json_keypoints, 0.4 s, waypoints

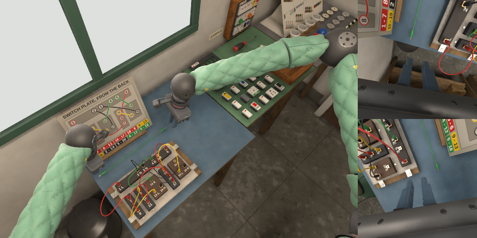R 777 -75 172, 3 22 -97, 99 -16 -1, 17. L 824 264 154, -1 13 -99, -100 -6 1, 20. Base. Camera 394 245 1028, 38 -35 -86, -66 -75 2
{"right": {"points": [773.5, -101.0, 289.3, 758.8, -71.4, 172.4, 795.6, -77.6, 172.2]}, "left": {"points": [825.9, 249.1, 273.3, 804.0, 263.1, 154.4, 844.3, 265.6, 154.1]}, "base": [0.0, 0.0, 0.000]}

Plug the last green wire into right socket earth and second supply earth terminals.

{"right": {"points": [853.6, -62.7, 235.1, 834.2, -65.7, 115.3, 871.3, -70.0, 115.2]}, "left": {"points": [850.5, 206.9, 168.4, 836.7, 251.5, 56.0, 876.7, 245.8, 56.1]}}
